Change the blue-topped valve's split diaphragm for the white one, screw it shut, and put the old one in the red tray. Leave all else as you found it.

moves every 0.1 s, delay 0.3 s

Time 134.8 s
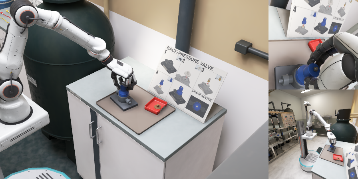C536 R489772628499600499600501497030t522542675i533594677m509593677r486557590l470556581e386643584

R501500502500545500500t503525492i498487497m500486495r500501496l500501497
R501500503499549500500t504529490i498485496m499484494r500501496l500501497
R501500502499550500500t504535487i498483495m499482493r499501496l500501497
R501500502500550500500l500501497
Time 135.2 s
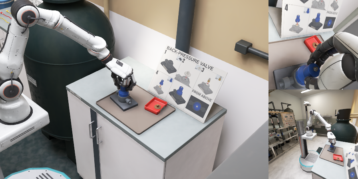C536 R489772629499600501597501475028t521543675i533593677m509592677r486557586l470557577e387644586

R501500501500551501500t505537486i497482494m500481492r499502498
R501500501500553501500r500502498
R501500501500554501500
R501500501500555501500
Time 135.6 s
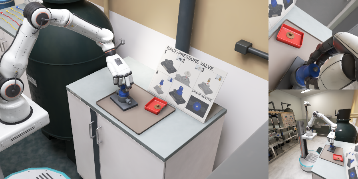C536 R489772629501600501556500417027t521543675i534592677m508591677r486558581l469559573e397653599

R501500501500555501500
R501500500501554501500
R500500500501554501500
R500501500501554500500
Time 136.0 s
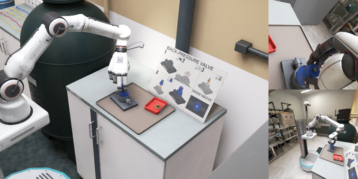C536 R490772629501600500479500402027t521543676i534591677m509591677r486560580l469559572e413669607

R500500500501548500500t504527491i498488496m499487495
R500500500501529501500t501508498i499496499m500496499
R500500500501511501500t500499500i500501500m500501500
Rt501499500i500502500m501501500
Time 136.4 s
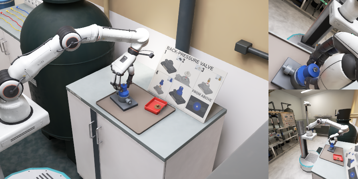C536 R490772629500600499415500448027t520542676i534591677m509591677r486560580l469559572e426684604

Rt501499500i500502500m500502500
Rt501499500i500503500m500502500
Rt501495500i500505500m500505500r500499502l500499502
Rt501494500m500506500r500499505l500498505
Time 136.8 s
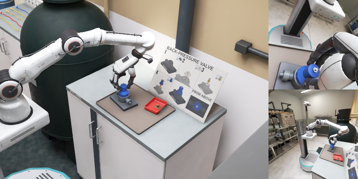C536 R490772629500600499404499472032t520540676i534593677m509593677r486560580l469559572e429686601

Rm500504500r500498505l500498504
R499501502500495500500r500498509l501498507
R499501502500476500500l501499505
R499501502500456500500t500500501i500501501r500499506l501500505
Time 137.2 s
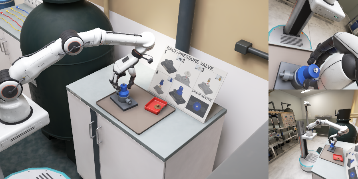C536 R490772628500600500404499472040t521536676i534597677m509597678r486559582l469558574e429686600

R499500503499448500500r500500503l500500502
R499500503498446500500r500500503l500500503
R500499502498447499500
R500499502499445499500
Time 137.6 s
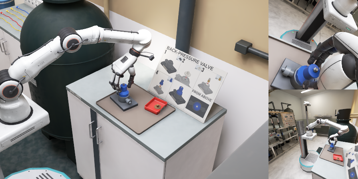C536 R490772629500600501419500441044t521533676i534598678m509599678r486557591l469556581e426683604

R499499502499446500500l501499501
R499500502498447500500
R499500502499449499500
R498500502499450499500t500504500i500496500m500498501
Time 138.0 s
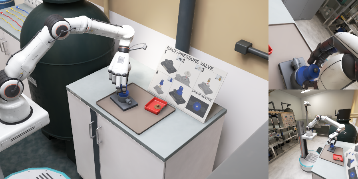C536 R490772629499600501488501401044t521533677i534599678m509599678r486557593l469556584e412667606

R498500502499450499500t500505499i500497499m500499500
R499501502500451499500t500502500i500498500
R499501501500452499500t500504499i500497499m500498499
R498500500500454499500t501516496i499491498m500491497r500501497l500501497
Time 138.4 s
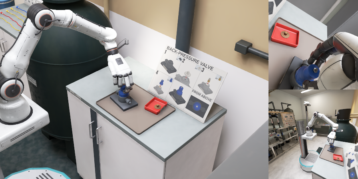C536 R490772629499600500561501421043t521534677i534599678m509599678r486557594l470555585e397652598

R498500500501463499500t500502500i500499500m500499500r499500500l500501500
R499500501501482499500t501511498i499495499m500496499r500500498l500500498
Rt500512497i499493499m500496499r500500496l501501496
Rm500494499l501501496
